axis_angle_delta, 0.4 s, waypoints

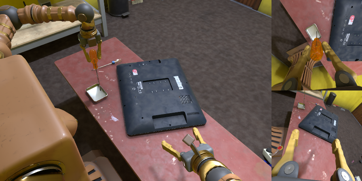R 434 -180 220, 26 84 -47, 96 -25 9, 100. L 404 351 240, 0 0 -100, 98 -21 0, 31. Camera 111 -383 846, 39 55 -74, 81 -59 -1

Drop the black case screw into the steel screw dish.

right position: 0.0 0.0 0.0; rotation: -0.22 0.12 0.97 0.1
left position: 0.5 0.0 0.0; rotation: 0.51 -0.83 -0.21 0.1; gripper: 2.2
